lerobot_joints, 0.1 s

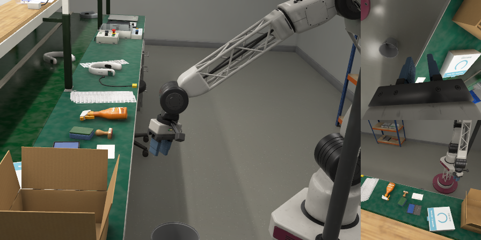R joints -50 -21 54 95 5 40 56, 441 515 210, 9 20 -98, 16 96 21, 30. Camera -471 1486 890, 60 -70 -39, -74 -67 6
{"j1.pos": -49.8, "j2.pos": -21.4, "j3.pos": 54.1, "j4.pos": 94.8, "j5.pos": 5.3, "j6.pos": 40.4, "j7.pos": 56.0, "grip.pos": 32}

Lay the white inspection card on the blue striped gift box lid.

{"j1.pos": -44.8, "j2.pos": -20.8, "j3.pos": 57.2, "j4.pos": 92.2, "j5.pos": 9.9, "j6.pos": 34.6, "j7.pos": 51.4, "grip.pos": 32}
